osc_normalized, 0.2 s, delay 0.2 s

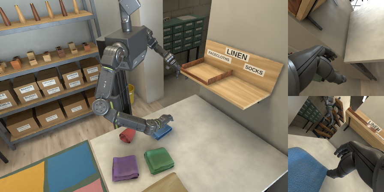R 394 -194 87, 15 47 -87, 27 83 50, 50, tips 12 8 105, 18 71 106, 3 71 105, -11 71 102, -23 72 92. L 366 284 153, 13 0 -99, -99 1 -13, 60, tips 13 -3 104, 18 -76 105, 3 -75 105, -11 -76 102, -23 -77 91. Base. Camera 668 -974 907, -39 71 -58, 90 42 -8

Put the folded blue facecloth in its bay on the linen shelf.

[-0.020, -0.016, 0.006, 0.003, -0.005, 0.000, -0.24, 0.000, 0.000, 0.000, 0.000, 0.000, 0.000, 0.000, 0.000, 0.000, 0.000, 0.000, 0.000, 0.000, 0.000, 0.000, -0.022, -0.016, 0.013, 0.003, -0.005, 0.000, -0.48, 0.000, 0.000, 0.000, 0.000, 0.000, 0.000, 0.000, 0.000, 0.000, 0.000, 0.000, 0.000, 0.000, 0.000, 0.000, -0.012, -0.007, -0.002]
